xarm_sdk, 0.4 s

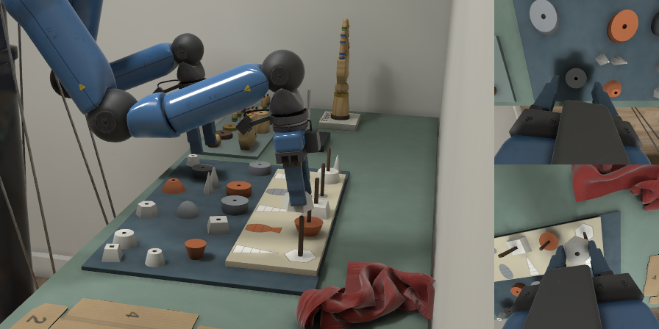R 612 -191 894, 17 0 -98, -1 -100 0, 45. L 325 190 850, 17 -3 -98, -18 -98 0, 65. Base. Camera 789 -1463 1382, -20 93 -32, 98 22 1
right.set_servo_cartesian([612.3, -191.1, 893.6, -179.8, -10.0, -0.7])
right.set_gripper_position(411)
left.set_servo_cartesian([325.5, 189.5, 849.8, -179.9, -10.2, -10.3])
left.set_gripper_position(587)
base.move(0.0, 0.0, 0.0)

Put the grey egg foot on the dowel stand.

right.set_servo_cartesian([623.5, -211.6, 893.0, -180.2, -9.8, -0.4])
right.set_gripper_position(358)
left.set_servo_cartesian([325.6, 189.9, 850.0, -179.9, -10.2, -10.3])
base.move(-0.1, 0.0, 0.0)
